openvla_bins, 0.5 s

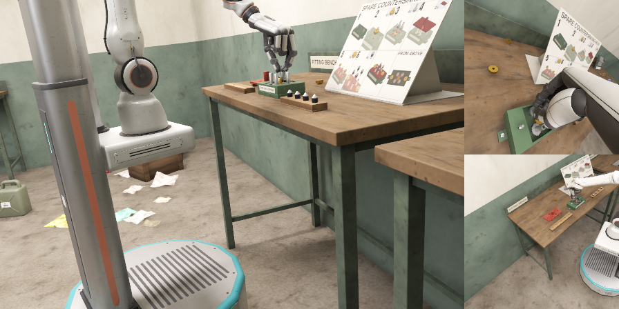R 174 -309 1376, 15 95 26, 88 0 -48, 1, tips 21 54 176, 34 76 178, 8 77 178, -14 61 80, -31 59 73. Base. Camera 1058, -11 -95 -28

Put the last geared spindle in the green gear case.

129 143 132 128 130 126 0 128 128 128 128 128 128 128 128 128 128 128 128 128 128 128 128 128 128
